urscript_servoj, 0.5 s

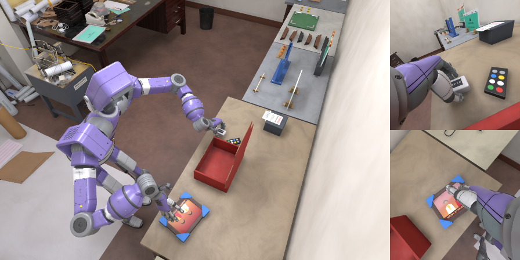R joints 55 61 -25 127 63 -92 140, 468 -227 132, 33 67 -66, 17 -73 -66, 41, tips 69 88 86, 34 139 102, 5 149 107, -22 140 103. L joints 97 46 -95 93 29 -92 137, 585 320 21, 32 9 -94, -25 -95 -18, 48, tips 16 -15 124, 24 -79 126, 6 -78 126, -10 -41 61. Torso joints 439. Base. Camera 676 -709 1269, -15 62 -77, 97 25 1
servoj([0.9648, 1.0639, -0.4281, 2.2083, 1.0925, -1.6099, 2.4359]) # right
rq_move(147) # right
set_thumb([0.069, 0.088, 0.086]) # right
set_index([0.034, 0.139, 0.102]) # right
set_middle([0.005, 0.149, 0.107]) # right
set_ring([-0.022, 0.140, 0.103]) # right
servoj([1.6878, 0.8061, -1.6661, 1.6314, 0.5059, -1.6008, 2.3858]) # left
rq_move(127) # left
set_thumb([0.016, -0.015, 0.124]) # left
set_index([0.024, -0.079, 0.126]) # left
set_middle([0.006, -0.078, 0.126]) # left
set_ring([-0.010, -0.041, 0.061]) # left
set_torso([0.439])
set_base([0.000, 0.000, 0.0000])

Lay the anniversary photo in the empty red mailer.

servoj([0.9643, 1.0633, -0.4291, 2.2072, 1.0914, -1.6093, 2.4355]) # right
set_thumb([0.068, 0.088, 0.086]) # right
set_middle([0.006, 0.149, 0.107]) # right
set_ring([-0.022, 0.140, 0.102]) # right
servoj([1.7618, 0.8372, -1.6563, 1.6955, 0.5570, -1.6561, 2.3483]) # left
rq_move(126) # left
set_thumb([0.015, -0.015, 0.124]) # left
set_ring([-0.010, -0.040, 0.065]) # left
